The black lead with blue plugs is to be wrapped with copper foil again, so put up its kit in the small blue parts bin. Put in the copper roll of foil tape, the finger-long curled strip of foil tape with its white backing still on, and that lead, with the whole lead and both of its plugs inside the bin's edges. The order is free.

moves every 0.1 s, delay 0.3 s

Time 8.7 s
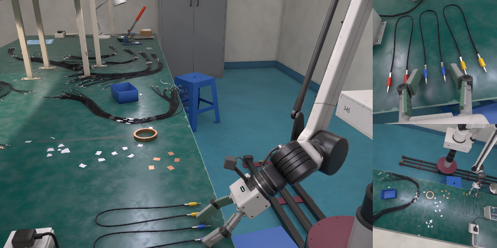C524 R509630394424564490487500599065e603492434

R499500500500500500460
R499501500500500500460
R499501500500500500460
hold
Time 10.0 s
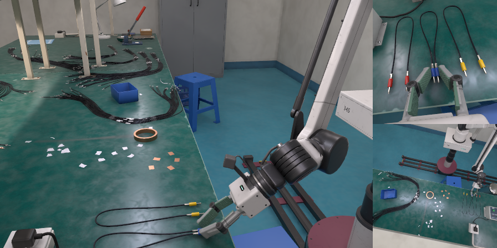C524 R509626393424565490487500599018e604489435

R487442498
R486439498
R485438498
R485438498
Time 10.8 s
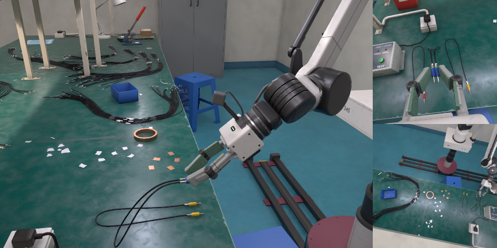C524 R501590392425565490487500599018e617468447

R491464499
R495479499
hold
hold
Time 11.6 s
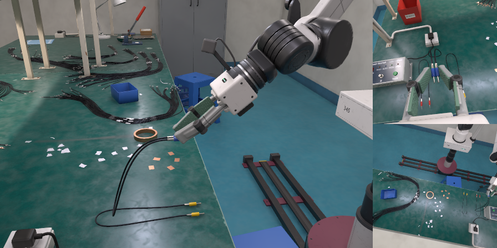C524 R496567391424564490487500599018e626458455

hold
hold
B500498500
B500495500
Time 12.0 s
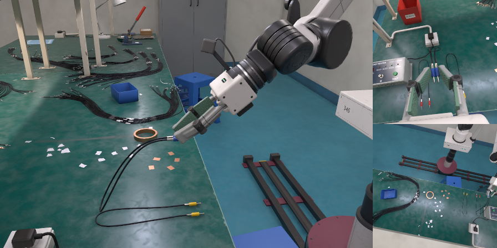C524 R495567392424564490487500599018e626458455

B500494500
B500493500
B500492500
B500491500
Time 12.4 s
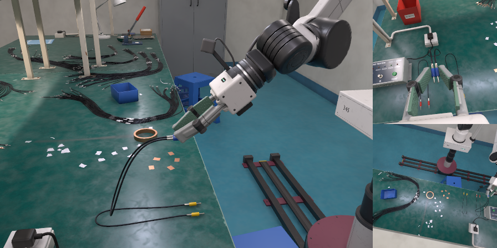C524 R495567393424564490487500599018e626458457

B500490500
B500490500
B500490500
B500490500
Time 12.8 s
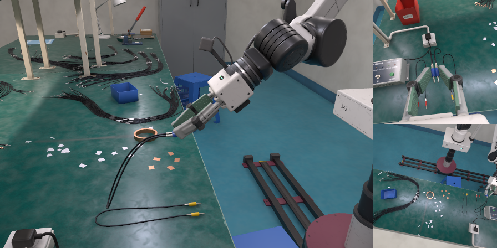C524 R495567397424564490487500599018e625458461

B500490500
B500491500
B500492500
B500493500
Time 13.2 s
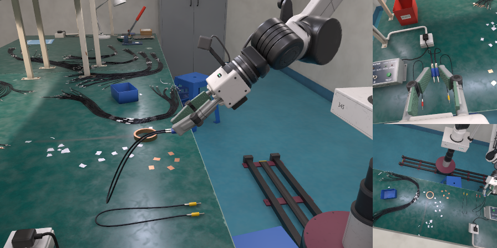C524 R494567401424564490487500599018e625458465

B500494500
B500495500
hold
B500499500
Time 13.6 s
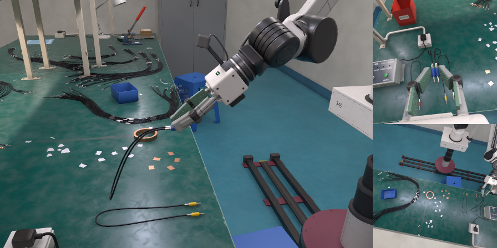C524 R494567404424564490487500599018e624458468

B500496500
B500488500
B500478500
B500468500
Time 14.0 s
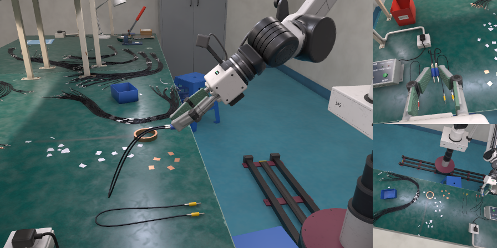C524 R494568405424564490487500599018e624458469

B500459500
B500452500
B500446500
B500440499
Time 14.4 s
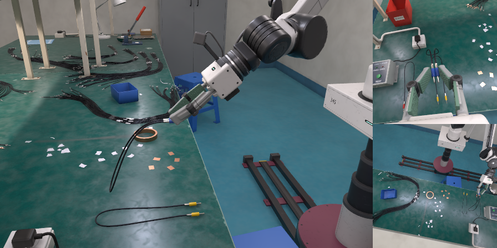C524 R492568418424564490487500599018e622458482

B500436499
B500433500
B500432500
B500431500
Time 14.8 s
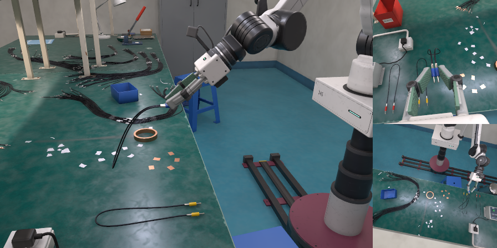C524 R488567444424564490487500599018e619458507

B500432500
B500435500
B500439500
B501443500
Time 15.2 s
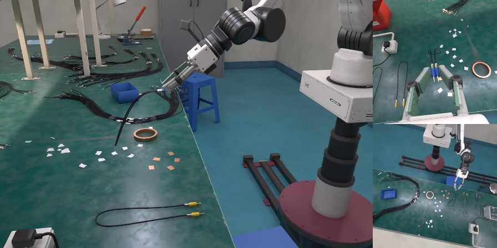C524 R484567473424564490487500599018e615458537

B501449500
B499457500
B499465500
B501474500
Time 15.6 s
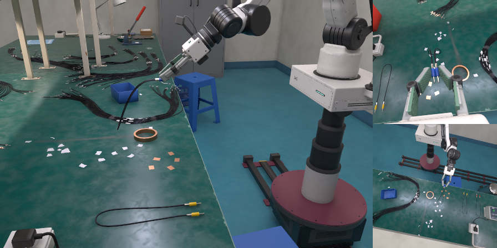C524 R480568498424564490487500599018e611458562

B501483499
B500492500
hold
hold
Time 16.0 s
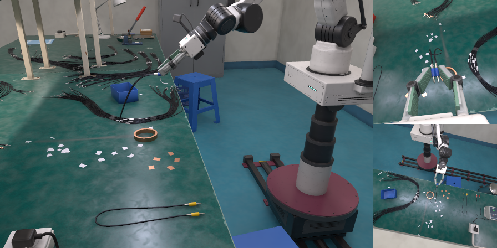C524 R479568510424564490487500599018e610458572

hold
hold
hold
hold
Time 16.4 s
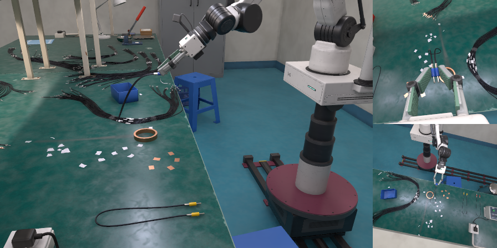C524 R479567511424564490487500599018e610458574

hold
R495491510499505497500
R490482521497510494500
R485476533496515492500
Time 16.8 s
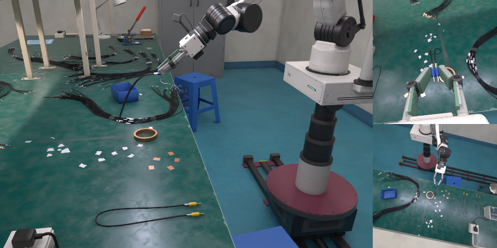C524 R479567511424564490487500599018e610458574

R482477540495517491500
R480482544495518490500
R478487547495518490500
R477493548495518490500
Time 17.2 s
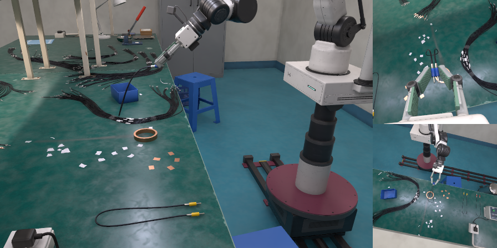C524 R475562518428570497500504600018e610456577

R477497549495519490500
R477499551495519490500
R476500551495518490500
R476501551495518489500
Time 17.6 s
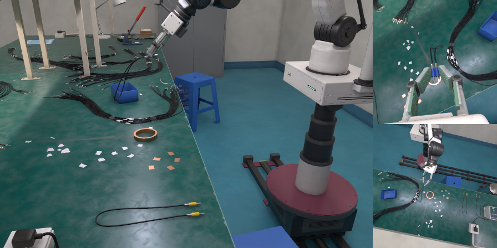C524 R467557537439579508525510596018e607457583

R476501550495518489500
R477501550495518490500
R477501550495518490500
R477501550495519490500
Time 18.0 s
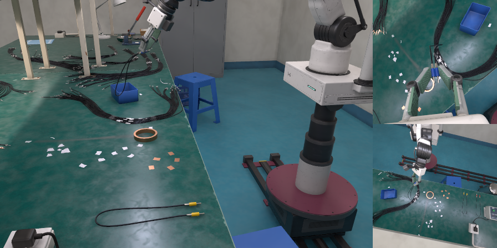C524 R458557555453587515548511587018e599461587

R476500551495519489500
R477500550495518490500
R477500550495518490500
R478501549495518490500
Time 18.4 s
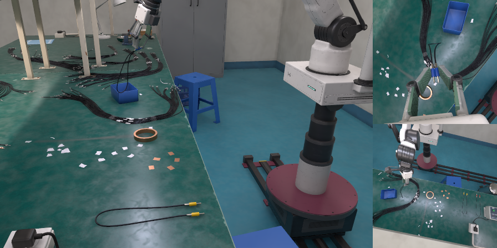C524 R450558573469593518568509573018e589467592

R478501547496517490500
R481501540496514492500
R486500530497511494500
R492500518
